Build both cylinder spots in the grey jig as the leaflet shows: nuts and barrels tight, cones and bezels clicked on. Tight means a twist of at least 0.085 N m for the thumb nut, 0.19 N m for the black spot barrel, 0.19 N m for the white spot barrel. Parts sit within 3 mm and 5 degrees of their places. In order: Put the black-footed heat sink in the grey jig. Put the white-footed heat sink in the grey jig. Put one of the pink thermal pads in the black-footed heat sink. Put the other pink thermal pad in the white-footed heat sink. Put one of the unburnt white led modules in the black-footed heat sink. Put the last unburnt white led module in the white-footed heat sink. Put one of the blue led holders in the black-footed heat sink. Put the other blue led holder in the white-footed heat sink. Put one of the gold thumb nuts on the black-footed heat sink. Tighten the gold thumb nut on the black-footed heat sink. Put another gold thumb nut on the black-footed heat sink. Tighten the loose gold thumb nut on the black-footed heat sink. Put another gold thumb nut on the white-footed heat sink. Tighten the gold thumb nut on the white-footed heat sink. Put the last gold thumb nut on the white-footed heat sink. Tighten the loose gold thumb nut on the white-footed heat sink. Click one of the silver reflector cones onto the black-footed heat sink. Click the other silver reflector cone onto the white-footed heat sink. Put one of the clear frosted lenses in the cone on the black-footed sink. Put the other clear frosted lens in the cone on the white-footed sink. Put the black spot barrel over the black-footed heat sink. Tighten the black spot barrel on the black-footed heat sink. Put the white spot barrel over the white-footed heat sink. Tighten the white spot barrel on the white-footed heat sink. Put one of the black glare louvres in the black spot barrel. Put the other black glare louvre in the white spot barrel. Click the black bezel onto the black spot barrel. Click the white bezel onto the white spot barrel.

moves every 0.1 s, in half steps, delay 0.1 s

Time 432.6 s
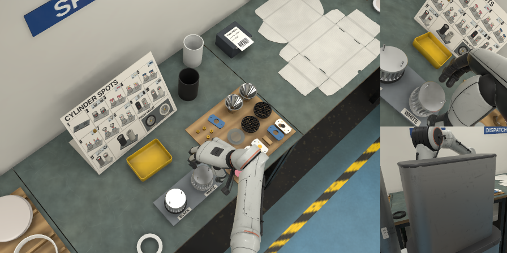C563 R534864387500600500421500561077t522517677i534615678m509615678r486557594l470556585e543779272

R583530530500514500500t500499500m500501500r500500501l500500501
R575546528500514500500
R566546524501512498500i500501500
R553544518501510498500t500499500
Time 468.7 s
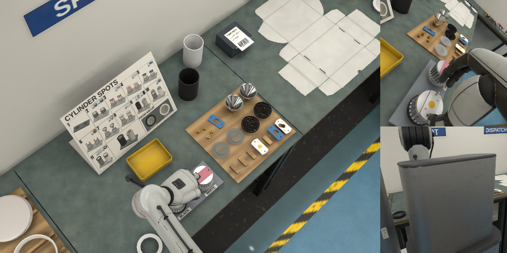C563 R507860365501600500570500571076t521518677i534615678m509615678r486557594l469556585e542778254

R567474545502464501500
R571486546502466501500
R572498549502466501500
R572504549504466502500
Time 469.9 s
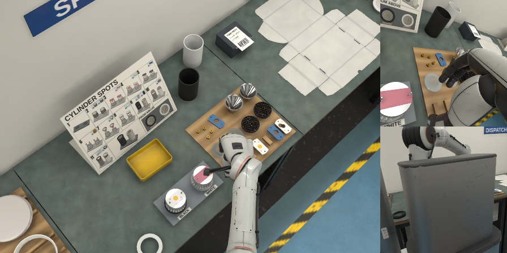C563 R552861396500600499494501600076t521518677i533615678m509615678r486557594l469556585e541778262

R570528548502466501500
R567528546502466501500
R569528546502466501500
R569528546502466501500
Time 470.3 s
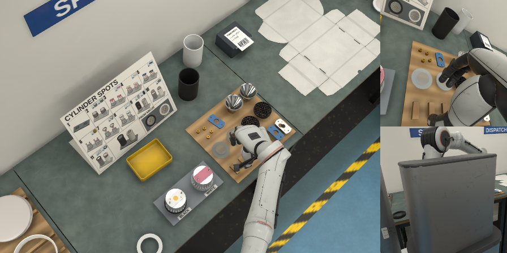C563 R567867407500600500467500594076t521518677i533615678m509615678r486557594l469556585e548781280

R566530544502466501500
R563530545502466501500
R557526540502470501500
R547522531500476500500
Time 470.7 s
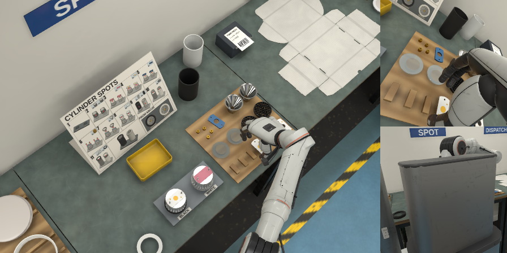C563 R581873417500600500443500582076t521518677i533615678m509615678r486557594l469556585e559791299

R534516522500482500500
R524510515500488500500
R512504508503494499500
hold
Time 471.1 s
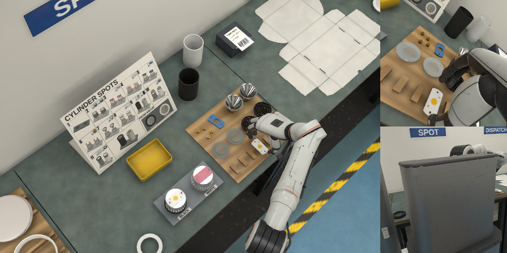C563 R588876422499600500433499574076t521518677i533615678m509615678r486557594l469556585e567800309

hold
R499498497500500500500
hold
R501504498
R499516497
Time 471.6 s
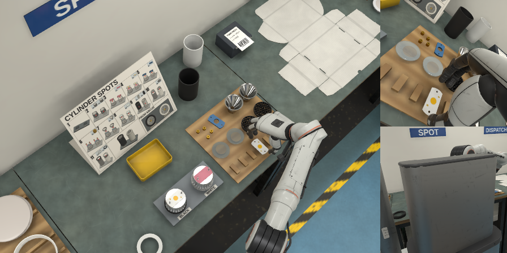C563 R589877422499600501433499574076t521518677i533615678m509615678r486557594l469556585e568801309

R499528497
R498532499
R498530499
R498524499
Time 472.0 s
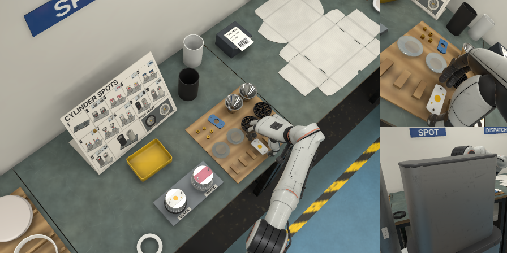C563 R589883422499600501433499574076t521518677i533615678m509615678r486557594l469556585e568801310

R499514497
R499506497
hold
hold
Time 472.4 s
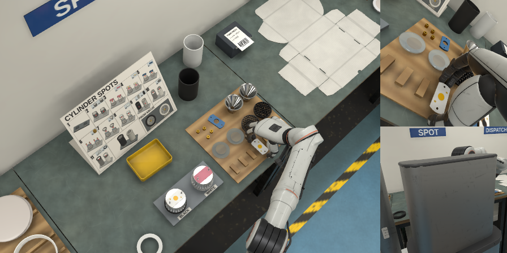C563 R589886422499600501433499574076t521518677i533615678m509615678r486557594l469556585e568802311

Rt500505500i500496500m500495500
Rt500510500i500490500
Rt500505500i500495500m500495500
Rt500500499i500501500m500499500
Rt500504499i500499500m500498499r500500499l501500499
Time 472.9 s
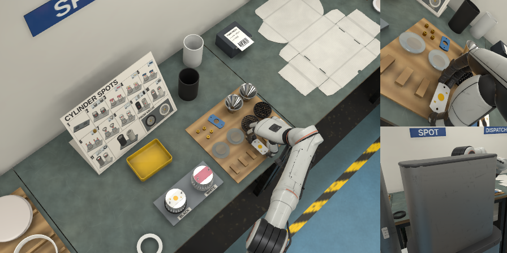C563 R589886422499600501433499574067t521522677i534610678m509611678r486557594l469556585e568802311

Rt501508499i500496500m500496499r500500496l501500496
Rt501510499i499495499m500495499
Rr500500496l501501496
Rt500510499i499495499m500495499r500500496l501501496
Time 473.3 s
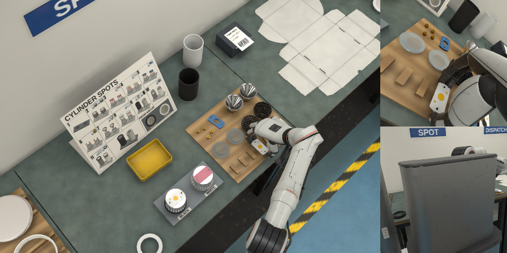C563 R589886422499600501433499574066t522522676i534610678m509610678r486557591l470556581e568802311

Rr500500496
Rr500501496l500501497
Rr500501496l500501497
hold
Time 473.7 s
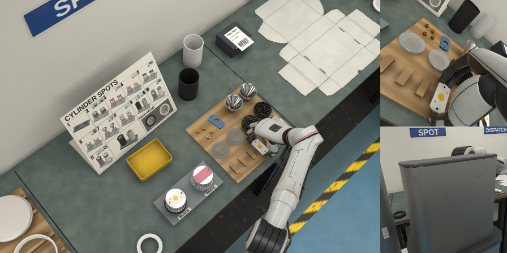C563 R589886422499600501433499574066t521523676i533610678m509610678r486557586l470557577e568802311

Ri500495500r499501496l500501497
R498496499
hold
Rr500502498l500501499
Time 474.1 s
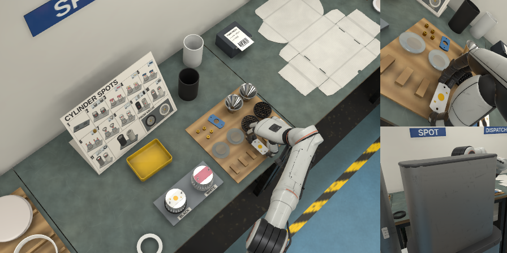C563 R589886422499600501433499574066t521523676i534610678m509610678r486558581l469559573e568802311

hold
R499498497
R499488497t501510499r499502499
R499474497
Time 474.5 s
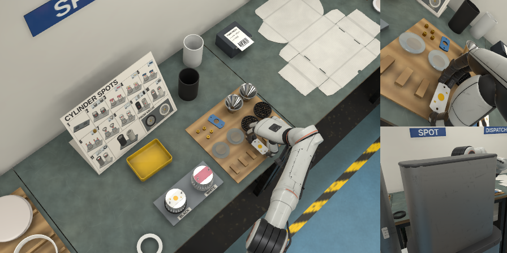C563 R588886422499600501433499574066t521523676i534610678m509610678r486560580l469560572e568802311

R497456496500508500500
R495442496500522500500
R486434491500530500500
R476436485500534500500
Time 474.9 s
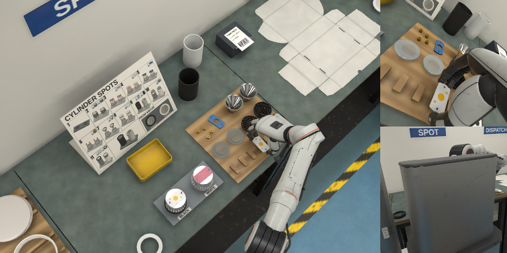C563 R588877422499600501439499579066t521523676i534610678m509610678r485561579l469560572e566798307

R467444480500536500500
R461450475500536500500
R454458472498536499500
R449462467501538498500
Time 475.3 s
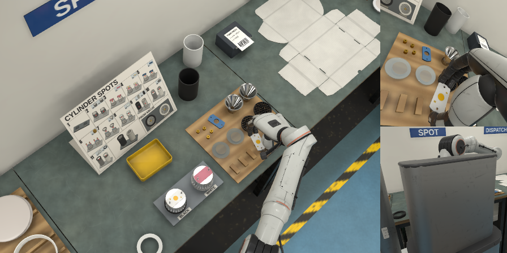C563 R582866418498600500463499593066t522523676i534610678m509610678r485561579l469560572e557788295

R447470467501536498500
R445472466500536500500
R444478465500536500500
R442480464500536500500
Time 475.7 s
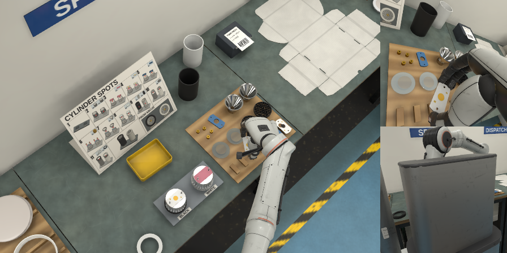C563 R570859411498600501491499600066t522523676i534610678m509610678r485561579l469560572e548781280

R442484464498536499500
R442488464497536501500
R442490464497536501500
R442492464498536499500
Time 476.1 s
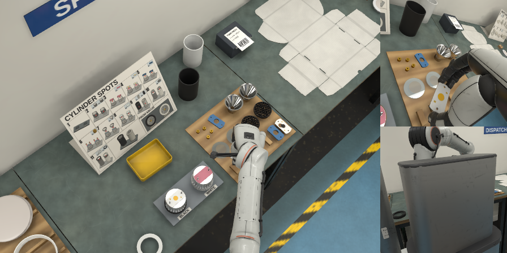C563 R558856403498600501520499598066t522523676i534610678m509610678r485561579l469560572e542778267

R439494465498536499500
R442496464497536501500
R442498464497538501500
R442498464497538501500
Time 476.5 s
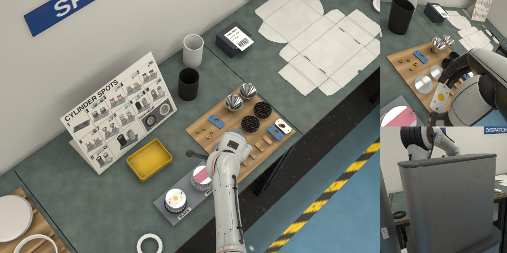C563 R545855395498600502547499588066t522523676i534610678m509610678r485561579l469560572e540778259

R445502466496534498500
R449502467496532498500
R458502476497526501500
R473502483497518501500
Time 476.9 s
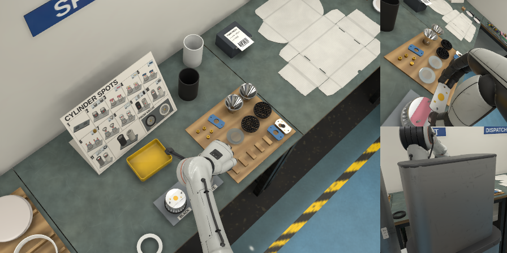C563 R533854387499600503569498572066t522523676i534610678m509610678r485561579l469560572e539778258

R486502491496510500500
hold
hold
R501500498
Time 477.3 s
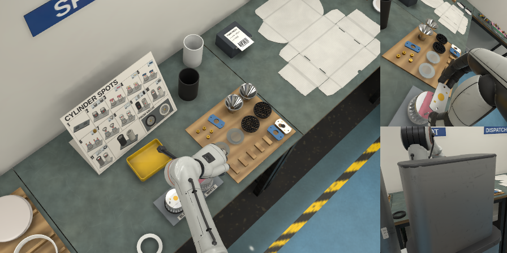C563 R529855385499600503575499566066t522523676i534610678m509610678r485561579l469560572e539778260

R501500498499500502500
R501508498
R501518498
R501526498
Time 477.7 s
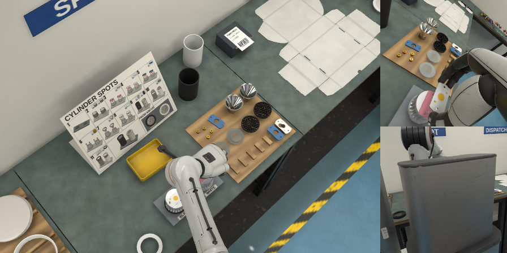C563 R529856385498600502575500566066t522523676i534610678m509610678r485561579l469560572e539778260

R500530500
R501528498
R501522498
R501516498
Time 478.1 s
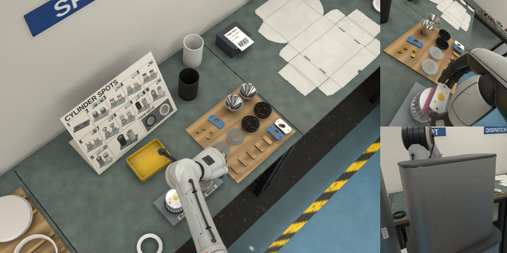C563 R529862385499600502575500566066t522523676i534610678m509610678r485561579l469560572e538778261

R500512500502500501500
R500508500
hold
R501502498
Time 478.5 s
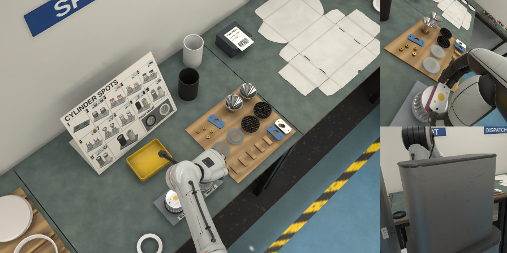C563 R529865385498600502575500566066t522523676i534610678m509610678r485561579l469560572e538778262

hold
hold
R501500498
R500500500
hold
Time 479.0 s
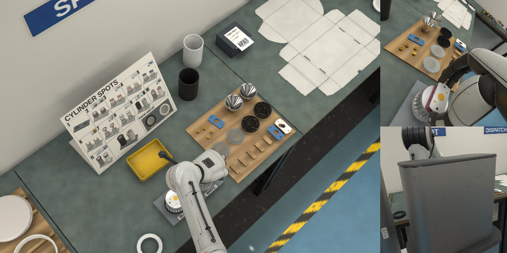C563 R530865385498600503575500566066t522523676i534610678m509610678r485561579l469560572e538778262

R500502500
hold
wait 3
R499492497
R499484497
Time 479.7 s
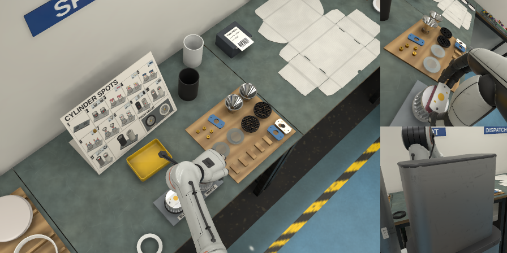C563 R530866385498600502575500566066t522523676i534610678m509610678r485561579l469560572e538778262

R500478500t502510499i499494499
R500480500
hold
R500496500
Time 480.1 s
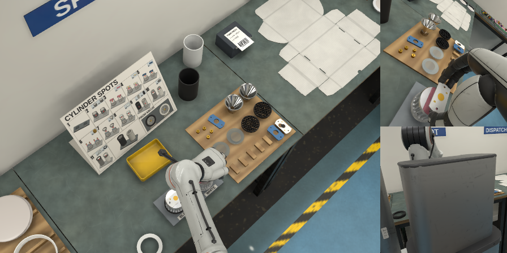C563 R529862385498600502575500566066t523522676i534610678m509609678r485561579l469560572e539778261

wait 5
R503500499
Rt500510499
R500498500
hold
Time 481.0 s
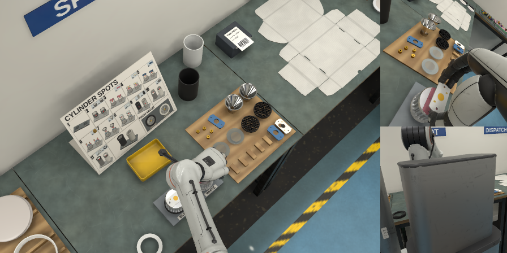C563 R530862385498600502575500566066t523522676i534610678m509609678r485561579l469560572e539778261

R500500500
R503508499498498499500
R503514499498496499500
R501514498
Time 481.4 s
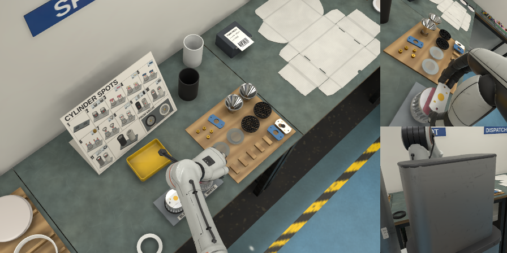C563 R530862385498600502575500566066t522522676i534609678m509609678r485561579l469560572e538778261

R501512498
R500508500
hold
R499500497t499510499
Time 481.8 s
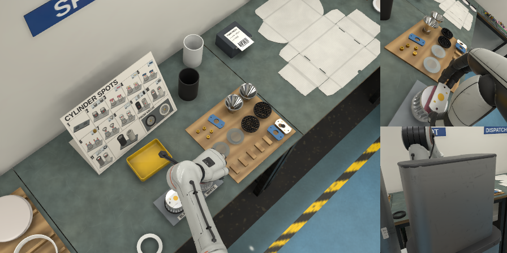C563 R530865385499600502574500567066t522522676i534609678m509609678r485561579l469560572e538778262

hold
R501500498
R503500499
R502500501
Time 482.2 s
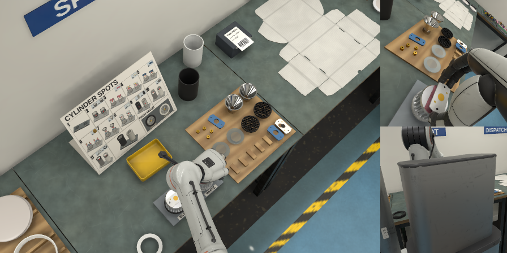C563 R530865385499600502574500567066t521522676i534609678m509609678r485561579l469560572e538778262

hold
R500500500
R498500499
hold
R499500497
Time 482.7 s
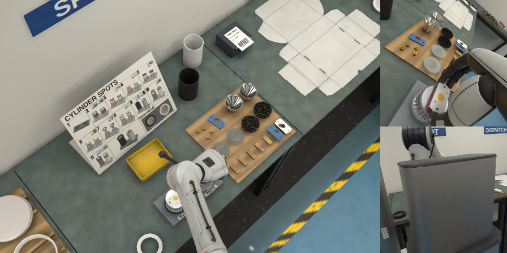C563 R530866385499600502574500567066t521522676i534609678m509609678r485561579l469560572e538778262

R502500496
R504500497
R502500501
hold
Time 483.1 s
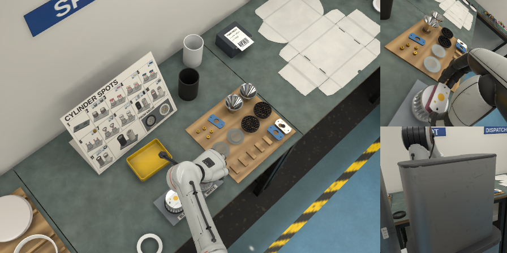C563 R530866385499600502574500567066t521522676i534609678m509609678r485561579l469560572e538778262

hold
R498500499
hold
R501500498
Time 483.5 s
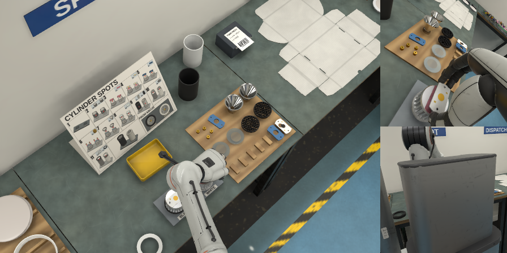C563 R530866385499600502574500567066t521522676i534609678m509609678r485561579l469560572e538778262

hold
hold
hold
R501506498
R501512498
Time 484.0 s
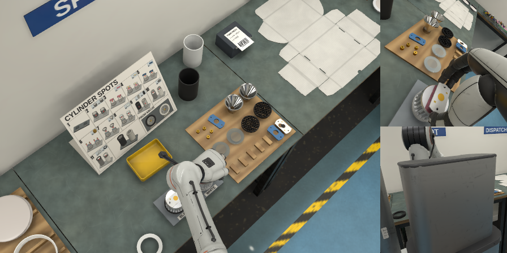C563 R530866385499600502574500567066t521522676i534609678m509609678r485561579l469560572e538778262

R500514500
R500512500t501510499
R501512498
R501508498t501508500i499496500m500497500
